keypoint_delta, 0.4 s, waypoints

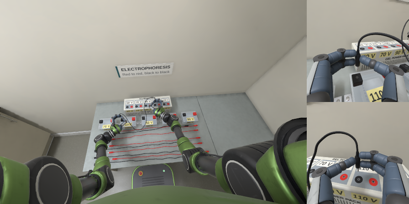R 13 810 548, -30 0 96, 95 -6 30, 7, tips 0 -13 128, 12 11 130, -12 11 130. L -266 849 425, 17 1 99, 98 6 -17, 6, tips 0 12 127, 12 -11 130, -12 -12 131. Base. Camera 1799, 0 84 55, 100 0 0

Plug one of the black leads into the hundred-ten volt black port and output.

R501518500505500502493501498t500502499i500497499m500497498 L499517500495500501507501499t500498499i500503498m500502499 B499500500
